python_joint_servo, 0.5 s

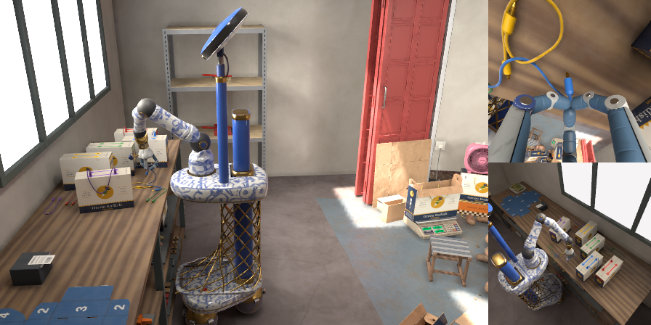R joints -20 48 -60 120 47 49 26, 374 -198 59, -14 -5 -99, -8 -99 6, 3, tips 0 -8 134, 8 6 134, -9 5 131. Torso joints 572. Base. Camera -35 2240 1039, -6 -93 -36, -100 7 -1
arm.servo_j([-0.344, 0.838, -1.053, 2.087, 0.815, 0.856, 0.456])
arm.gripper.move(0.003)
arm.move_thumb(0.000, -0.008, 0.134)
arm.move_index(0.008, 0.006, 0.134)
arm.move_middle(-0.009, 0.005, 0.131)
torso.move(0.572)
base.move(0.000, 0.000, 0.000)

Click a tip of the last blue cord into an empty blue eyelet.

arm.servo_j([-0.429, 0.739, -1.185, 2.061, 0.692, 0.964, 0.533])
arm.gripper.move(0.000)
arm.move_thumb(0.000, -0.004, 0.131)
arm.move_index(0.002, 0.001, 0.130)
arm.move_middle(-0.010, 0.006, 0.131)
